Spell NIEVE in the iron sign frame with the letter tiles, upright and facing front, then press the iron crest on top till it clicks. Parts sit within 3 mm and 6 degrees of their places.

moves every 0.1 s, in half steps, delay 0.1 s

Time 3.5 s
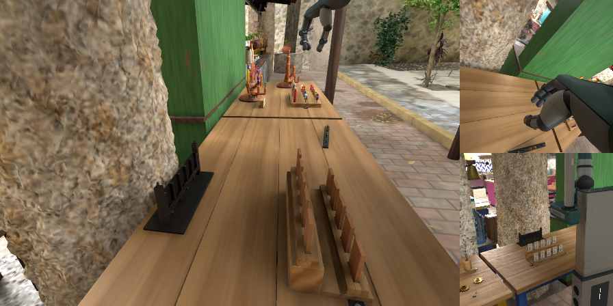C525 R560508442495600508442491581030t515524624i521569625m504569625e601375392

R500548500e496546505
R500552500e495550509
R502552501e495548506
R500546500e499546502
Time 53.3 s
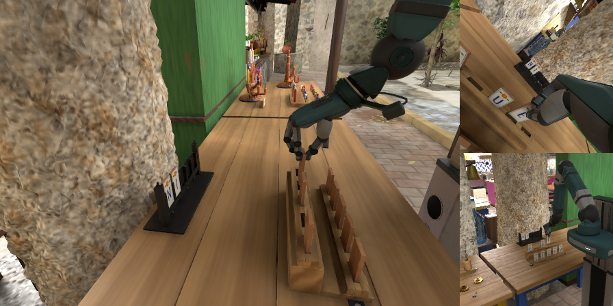C525 R537554370493598517402490517002t515535624i521552626m504553625e598421350

R454428510500498500500
R425448518
R404474523500498498500
R395490526500498500500
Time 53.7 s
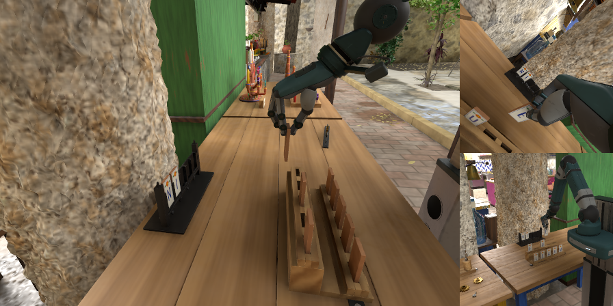C525 R524542373493598516402491516002t515535624i521552626m504553625e601418348

R396498524500498500500
R396500524
R394500524500498502500
R394500526502498502500
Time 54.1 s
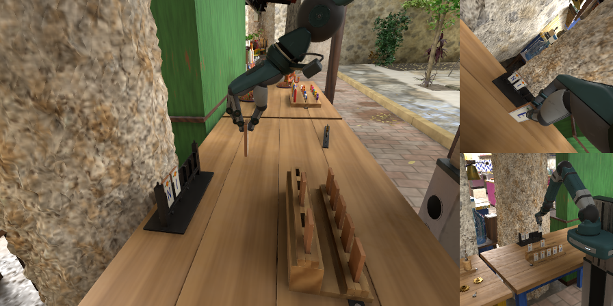C525 R502542378494599516401491514002t515536624i521552626m504553625e591428350

R396500524
R396500524
R398500522500498502500
R404500521
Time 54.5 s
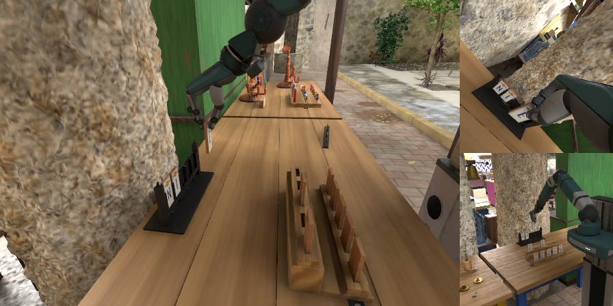C525 R480542383494599516401492513002t515536624i521552626m504553625e581442353

R419500519
R435500515
R456502510
R473502506
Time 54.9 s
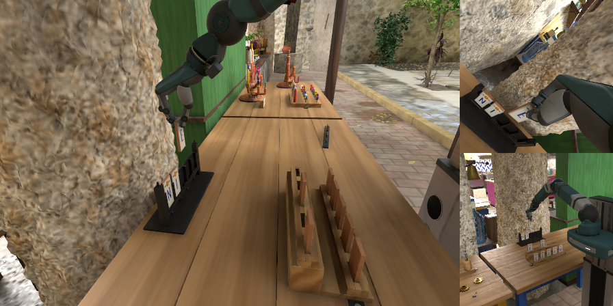C525 R466542387493599516401491513002t515536624i521552626m504553625e575456354

R488500502
hold
R500500500
hold
hold
